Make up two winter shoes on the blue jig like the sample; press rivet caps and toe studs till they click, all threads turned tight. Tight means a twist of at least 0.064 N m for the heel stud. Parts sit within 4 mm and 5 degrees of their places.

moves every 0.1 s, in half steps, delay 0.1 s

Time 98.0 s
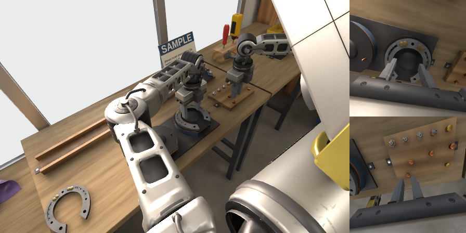C546 R557630404500600500575500566020e626569383 L508628379500600501575500566050e472569316

L429484443500502500500
L419494434
L416498431
L415500429
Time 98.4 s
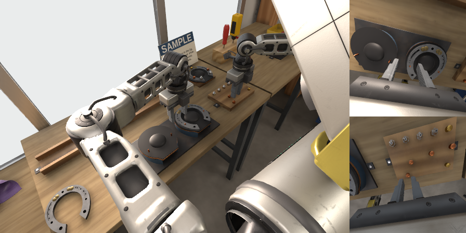C546 R557630404500600500575500566020e626569383 L494623368499600501575500566049e457567305

L415500429498502499500
L416502431
L416502431
L416500431
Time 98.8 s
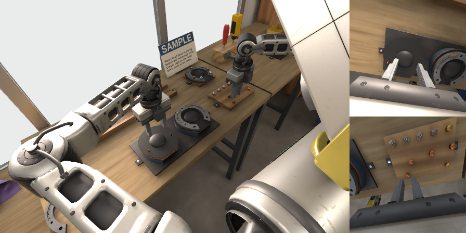C546 R557630404500600500575500566020e626569383 L475623352500600501576499565049e443567287

L414500431
L414500431498502499500
L416500431
L416500431
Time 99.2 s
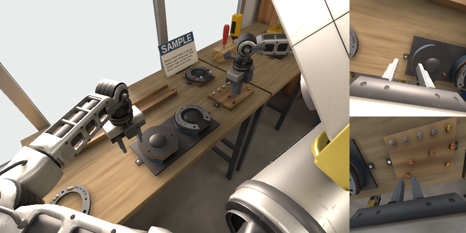C546 R557630404500600500575500566020e626569383 L456623337500600501576499564049e435567268

L416500431
L416500431
L416500431500502500500
L414500431
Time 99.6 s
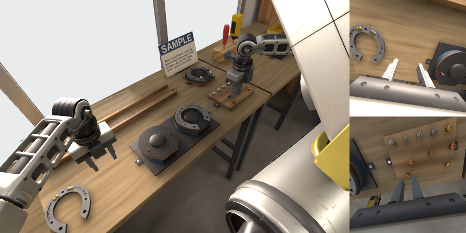C546 R557630404500600500575500566020e626569383 L438623322500600501577499564049e433568250

L414502431
L419510434e506496452
L428530441
L441548453499502502500
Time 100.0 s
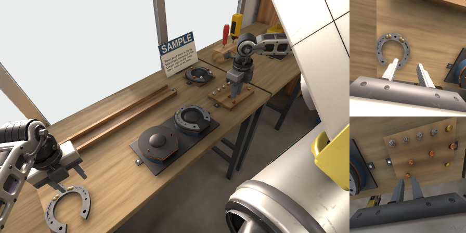C546 R557629404500600500575500566020e626569383 L419624307501600501577499563049e435568236

L467552471
L487542488
L497524497
hold
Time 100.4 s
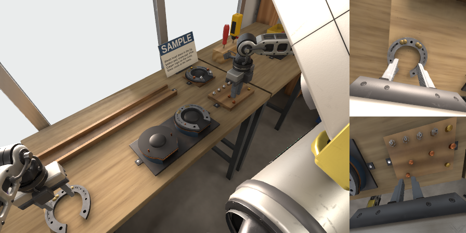C546 R557630404500600500575500566020e626569383 L411634300500600501578500563049e436570232

hold
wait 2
L501498502
hold
L499498502
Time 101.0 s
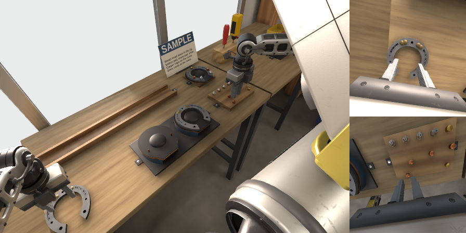C546 R557629404500600500575500566020e626569383 L411635300500600500578500563049e436570233

L499500502
hold
hold
L499520498
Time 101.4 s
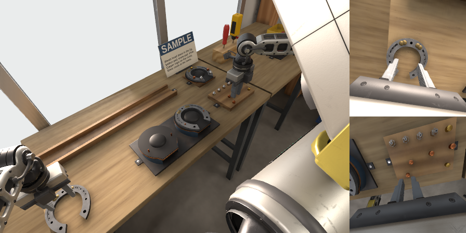C546 R557630404500600500575500566020e626569383 L411635300500600500578500563049e435570233

L497540497498498499500
L497542497
L498530499500500500500
L500516500
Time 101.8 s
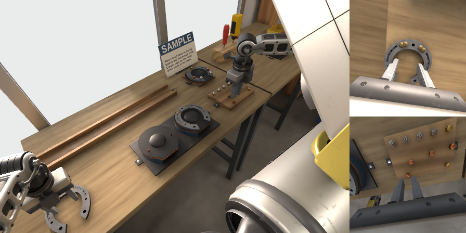C546 R557630404500600500575500566020e626569383 L410642300500600500577500563049e435572234

L500506500500500500523
L502500501
hold
L501500502
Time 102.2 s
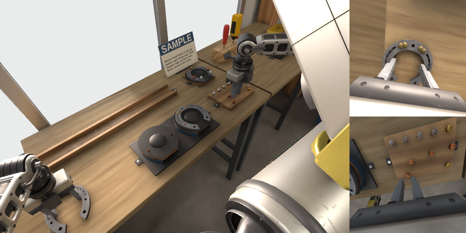C546 R557630404500600500575500566020e626569383 L411644300500600500577500563062e435572234

hold
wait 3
L500472500
L502442501
L505416506
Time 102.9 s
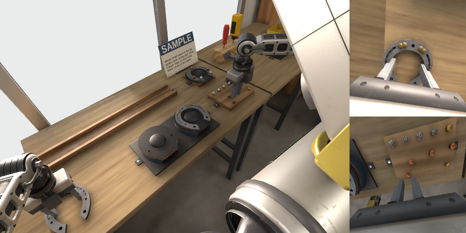C546 R557630404500600500575500566020e626569383 L411642300501600499577500563062e435572234

L514410510
L537426530
Re499500502 L563452548e493484529
L577476563500498500500e492488539
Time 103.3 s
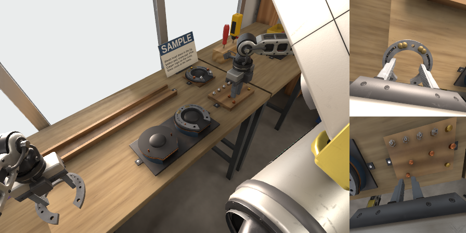C546 R557629403500600500575500566020e626569383 L415625303500600500577500563062e435568234

L583490566e491496550
L584496567e494496563
L584498567500498500500
L586498567
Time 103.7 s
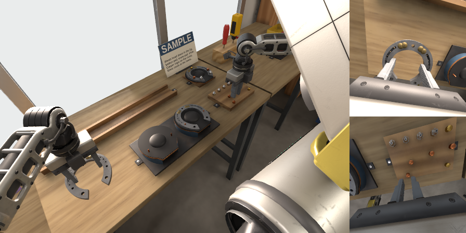C546 R557630404500600500575500566020e626569383 L432622317500600500577500564062e433567245

L587498566
L585498565
L584498567500498500500
L583496566
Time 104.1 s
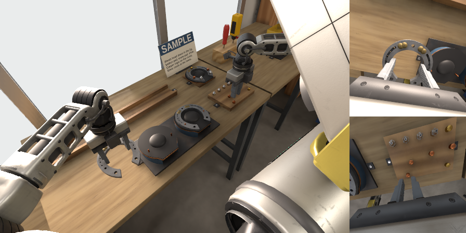C546 R557629404500600500575500566020e626569383 L451622332500600499576500565062e434567262

L578496561e523490578
L561498547502498499500e520492558
L542498533
L522498517
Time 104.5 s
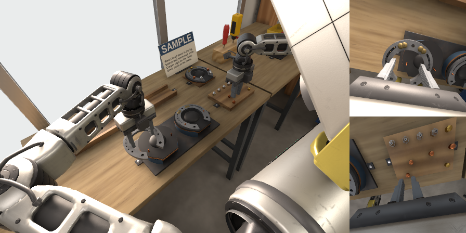C546 R557630404500600500575500566020e626569383 L468622345500600500575500566062e439566279

hold
hold
hold
hold
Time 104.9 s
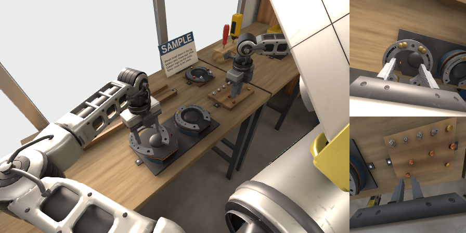C546 R557629404500600500575500566020e626569383 L471622347500600500575500567062e440566281

L515506513
L528514525
L530524526
L522528517
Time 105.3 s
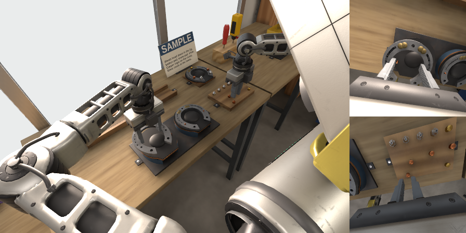C546 R557629404500600500575500566020e626569383 L474624349500600500575500566062e441567285

L510528507
L503524503
L500522500
L500520500
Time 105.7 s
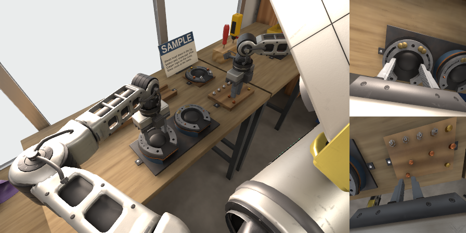C546 R557630404500600500575500566020e626569383 L477630352500600500575500566062e443570288

L500510500
hold
hold
L500500500500500500495
hold
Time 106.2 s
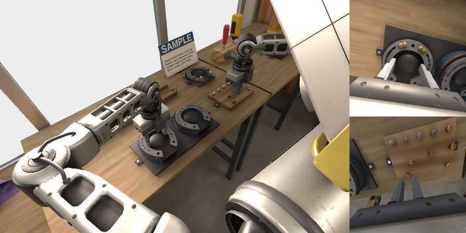C546 R557630404500600500575500566020e626569383 L477633352500600500575500566062e443571288

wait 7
L499502498
hold
hold
R500504500 L500498500
R500524500 L500476500
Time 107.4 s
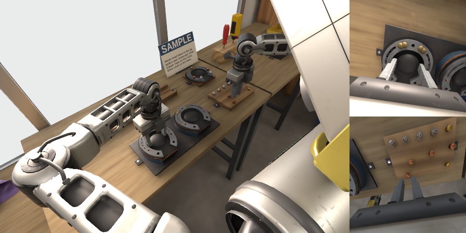C546 R557630404500600500575500566020e626569383 L477633352500600500575500566057e443571288

R499544502 L499448498500500500540
R502546501 L490430485500502500540
R500536500 L476428468500504500539
R500520500 L461446442500504500500
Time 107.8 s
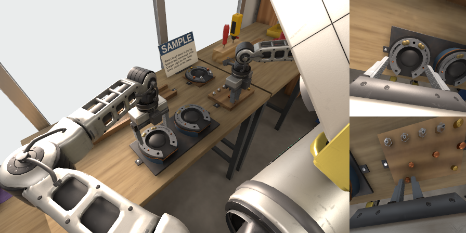C546 R557638404500600500575500566020e625572383 L475621349500600500575500566109e442567286

R500506500500500500481 L449466424500506500500
L443478416498508499500
L442480416498508499500
L442482416500506500500e485492404
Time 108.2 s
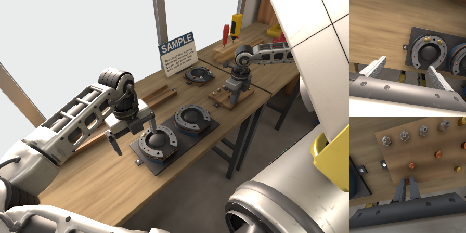C546 R557640404500600500575500566012e625573383 L464614333500600500579500562110e436564269

L442482416500506500500
L442482416498508499500
L442482416498508499500
L443482418499506502500
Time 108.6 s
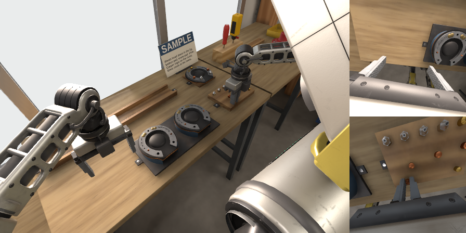C546 R557640404500600500575500566012e625573383 L451610314501600500582499557110e433563247

L448484424499506502500
L458488439
L471490458498504499500
L485494479
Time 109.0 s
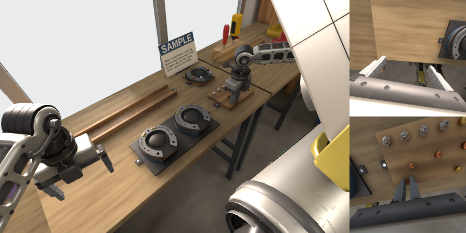C546 R557639404500600500575500566012e625573383 L440607299500600500584500554110e436565230

hold
hold
hold
R498472499
R493444496
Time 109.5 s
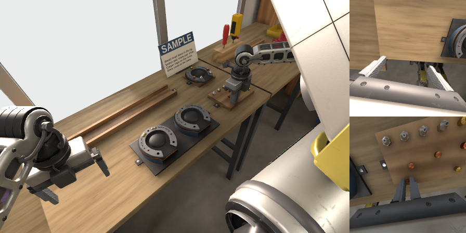C546 R557639404500600500575500566012e625573383 L439606298500600500584500554110e437565227

R476428482
R456428466
R433450451e445478515
R420478441e430484517
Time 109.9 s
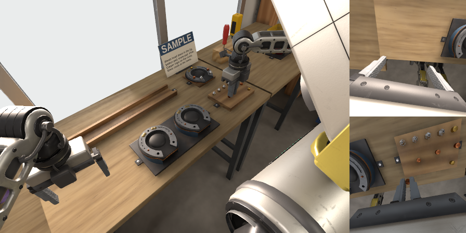C546 R550624399500600500575500566012e622568384 L439606298500600500584500554110e437565227

R415494435
R413498434
R413500434
R413502434
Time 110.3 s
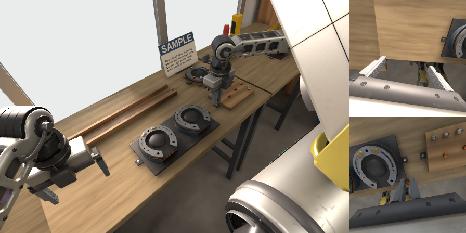C546 R531622385500600500575500566012e605566388 L439606298500600500584500554110e437565227

R412502436
R412500436
R412498436
R413498434
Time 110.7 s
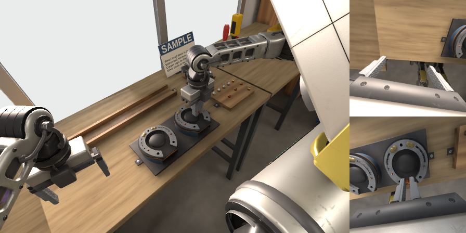C546 R512623370501600500575500566012e585567386 L439606298500600500584500554110e437565227

R413500434
R414500437
R414500437
R413500434
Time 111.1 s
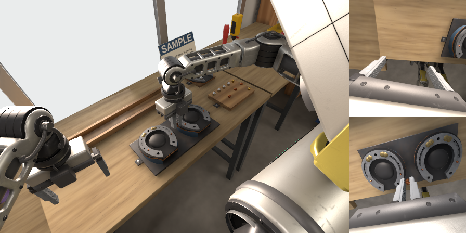C546 R493622356501600500575500566012e564567379 L439606298500600500584500554110e437565227

R414500437
R422500441
R439500453
R455500468
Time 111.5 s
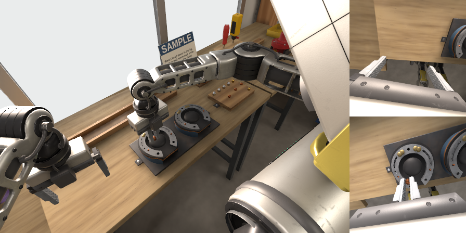C546 R475622343501600500575500566012e545567364 L439606298500600500584500554110e437565227

R477500485
R493500496
hold
hold
R502518501
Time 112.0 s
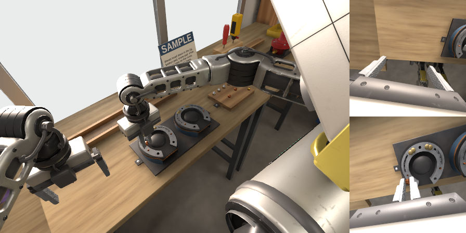C546 R470622340500600500575500566012e540567358 L439606298500600500584500554110e437565227

R502534499
R501536498
R498528499
R500524500
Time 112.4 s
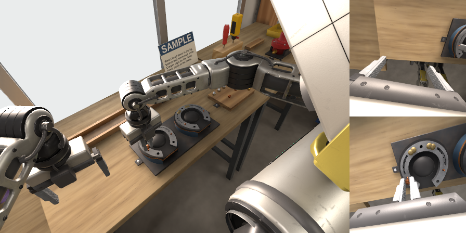C546 R471628339500600500575500566012e540570358 L439606298500600500584500554110e437565227

R500520500
R500510500
hold
R500506500
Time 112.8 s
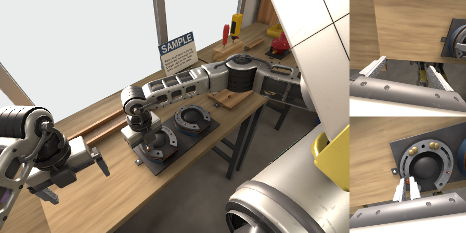C546 R470631339500600500575500566012e540572358 L439606298500600500584500554110e437565227

hold
hold
R502504501
R502500501500500500510
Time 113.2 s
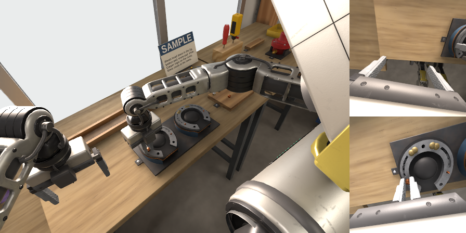C546 R470631339500600500575500566012e540572358 L439606298500600500584500554110e437565227

R500500500500500500508
L500500500
R500490500
R500480500
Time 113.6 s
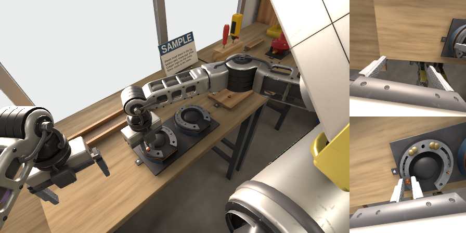C546 R470631339500600500575500566020e540572358 L439606298500600500584500554110e437565227

R500482500
hold
hold
R500500500500500500480
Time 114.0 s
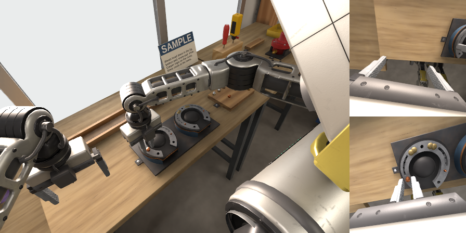C546 R470628339500600500575500566020e540570358 L439606298500600500584500554110e437565227

hold
hold
hold
hold
R500506500
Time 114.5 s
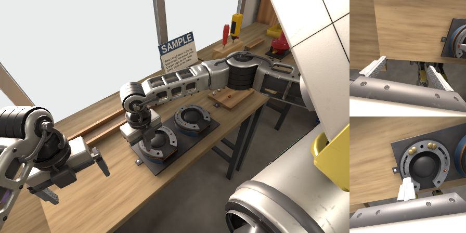C546 R470628339500600500575500566000e540570358 L439606298500600500584500554110e437565227

R500512500
R500518500
R500524500
R500532500
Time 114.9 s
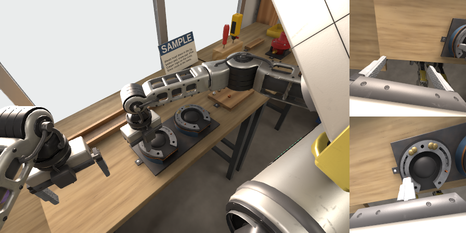C546 R470629339499600500575500566000e540571358 L439606298500600500584500554110e437565227

R500538500
R500542500
hold
hold
R500516500
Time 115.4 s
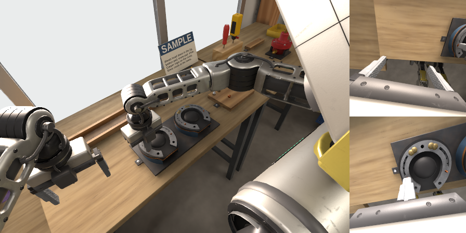C546 R470630339499600500575501566000e540571358 L440606298500600500584500554110e437565227

R501492502
R510472509
R521458519500500500520
R546468541
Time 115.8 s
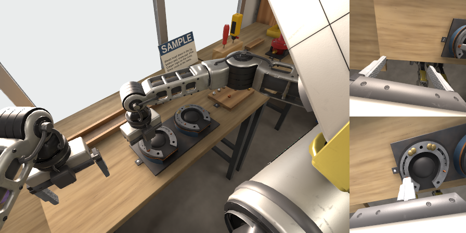C546 R471627340500600500575500566000e541569359 L439606298500600500584500554110e437565227

R565484561
R579494571
R581498572
R581500572
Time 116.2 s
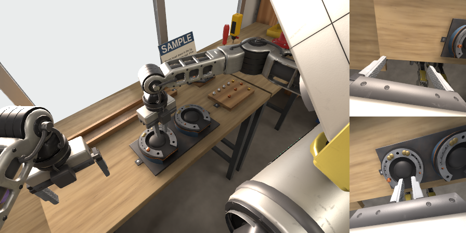C546 R484622352500600500575500566020e554567372 L439606298500600500584500554110e437565227

R581502572
R580502574
R580500574
R581500572
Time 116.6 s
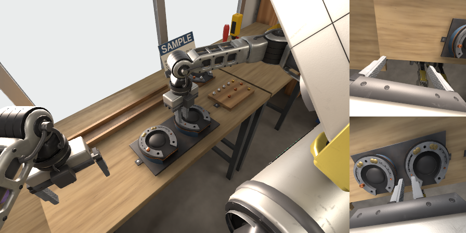C546 R502622368499600500575500566020e573567383 L439606298500600500584500554110e437565227

R581500572
R581500572e586492513
R581500572 Le501496498
R581500572
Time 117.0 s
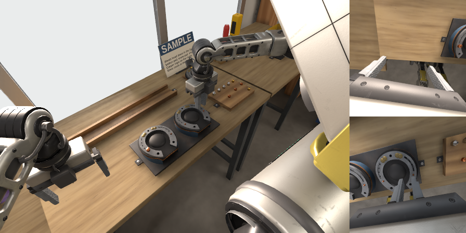C546 R520622384500600500575500566020e592566387 L439606298500600500584500554110e437565227

R581502572
R581502572
R578502573
R577510571
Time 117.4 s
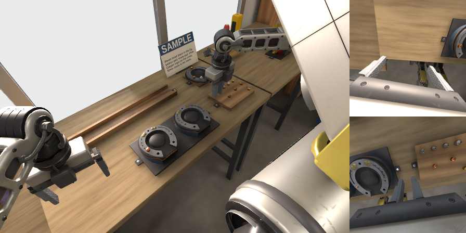C546 R538622400500600500575500566020e609566387 L439606298500600500584500554110e437564227

R570520565
R550530544
R527534523
R510524509
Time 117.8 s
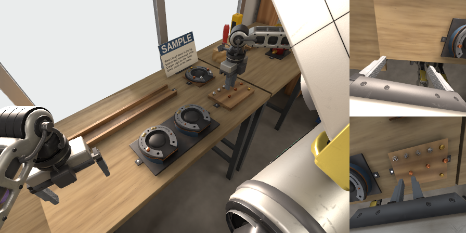C546 R553626413500600500575500566020e619568385 L439606298500600500584500554110e437564227

hold
hold
hold
R498524499
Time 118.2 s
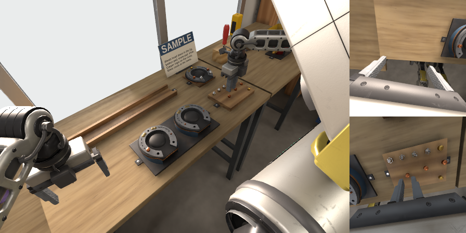C546 R554630414500600500575500566020e620569385 L439606298500600500584500554110e437564227

R500546500
R500550500
R500536500
R501520498
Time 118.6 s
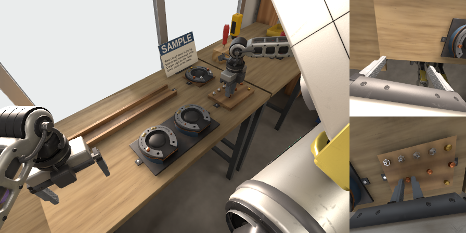C546 R554638414500600500575500566020e619572385 L439606298500600500584500554110e437564227

hold
R500500500
hold
R500498500500500500480
hold
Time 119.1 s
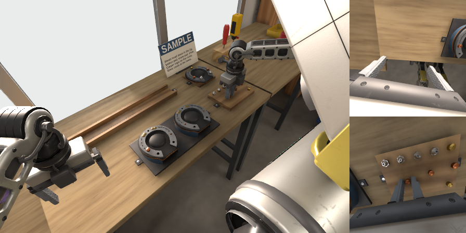C546 R554640414500600500575500566020e619573385 L439606298500600500584500554110e437564227

R500500500
hold
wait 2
R498472499
R495442494
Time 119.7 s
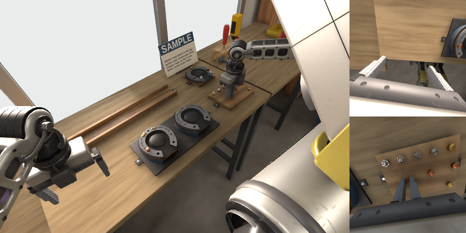C546 R554639414500600500575500566012e619573385 L439606298500600500584500554110e437564227

R477426479
R456428460
R436452443
R422478431
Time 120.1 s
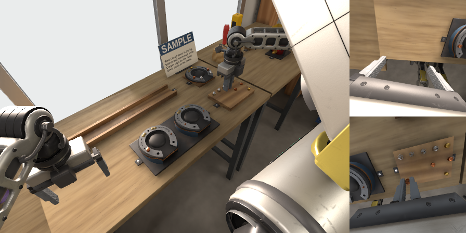C546 R547624408500600501575500566012e617568386 L439606298500600500584500554110e437564227

R417494427e433492509
R418500425e429494506
R418500425e424498502
R416500425e421496498
